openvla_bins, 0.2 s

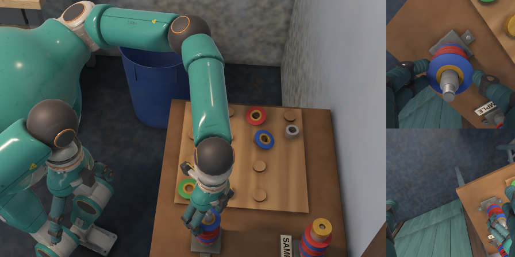R -204 136 888, -1 61 79, 47 -70 54, 126, tips 0 -75 146, 12 74 147, -12 74 147. L 33 195 1075, -3 62 79, 75 -50 42, 49, tips 0 34 145, 12 -32 146, -12 -33 147. Base. Camera 1089, 1 -61 -79

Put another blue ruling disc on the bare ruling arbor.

128 128 128 128 128 128 255 128 128 128 128 128 128 128 128 128 128 133 134 128 128 128 70 128 128 128 128 128 128 128 128 128 128 128 128
